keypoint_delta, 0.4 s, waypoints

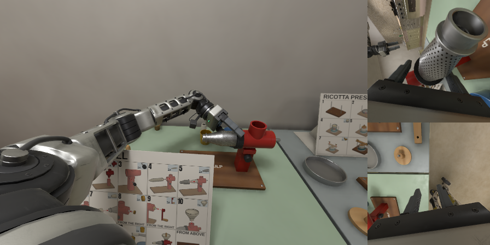R 464 258 64, 0 100 0, 18 0 -98, 41. L 182 331 402, 67 40 -63, 3 83 56, 84. Base. Head 41 34. Camera 501, 0 56 83, 100 0 0

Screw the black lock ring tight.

R500500502499500500499500500 L498472462505510598502614552 B500500500
